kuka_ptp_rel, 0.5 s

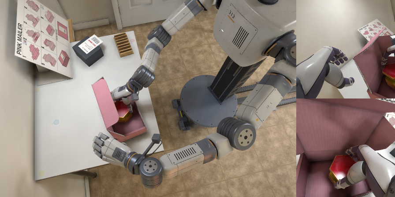R joints 50 7 -47 82 6 -88 88, 684 -20 878, 24 31 -92, 80 -60 1, 88, tips 15 -4 125, 24 98 126, 6 100 126, -10 43 56, -22 42 51. L joints 74 21 -49 37 116 -58 -55, 780 124 1007, 17 -57 -80, -57 61 -55, 54, tips 15 -12 124, 21 -81 125, 4 -82 125, -13 -82 121, -28 -84 109. Torso joints 647. Camera 717 344 1761, -18 -36 -92, -87 49 -2

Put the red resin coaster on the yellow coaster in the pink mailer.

R: PTP_REL {A1 -1.31, A2 0.06, A3 -2.17, A4 -1.92, A5 -1.27, A6 2.38, A7 2.13}
R: GRIP(73.5)
R: SET_index({index_x -1.2, index_y -0.2, index_z -0.5})
L: PTP_REL {A1 0.06, A2 -0.01, A3 0.00, A4 -0.05, A5 0.00, A6 -0.04, A7 0.02}
L: GRIP(54.6)
